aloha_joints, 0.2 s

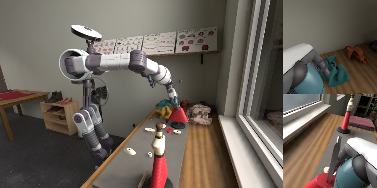R joints 104 8 -119 73 -104 98 -1, 788 -57 993, 37 -11 -92, -26 -97 1, 22, tips 23 27 153, 23 83 155, 9 56 79. L joints 91 55 -87 133 47 -115 153, 571 244 1123, 38 -9 -92, -24 -97 0, 43, tips 22 -14 153, 22 -101 155, 9 -54 93. Torso joints 554. Base. Camera 639 -1113 1378, -14 96 -25, 99 14 -4
[1.582, 0.956, -1.510, 2.326, 0.813, -2.001, 2.679, 0.36, 0.022, -0.014, 0.153, 0.022, -0.101, 0.155, 0.009, -0.054, 0.093, 1.808, 0.145, -2.083, 1.280, -1.818, 1.707, -0.024, 0.18, 0.023, 0.027, 0.153, 0.023, 0.083, 0.155, 0.009, 0.056, 0.079, 0.554, 0.000, 0.000, 0.000]

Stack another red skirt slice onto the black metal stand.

[1.585, 0.956, -1.508, 2.326, 0.814, -2.002, 2.678, 0.36, 0.022, -0.014, 0.153, 0.022, -0.101, 0.155, 0.009, -0.055, 0.092, 1.808, 0.145, -2.083, 1.280, -1.817, 1.706, -0.026, 0.05, 0.022, 0.036, 0.152, 0.024, 0.075, 0.153, 0.009, 0.056, 0.079, 0.554, 0.000, 0.000, 0.000]
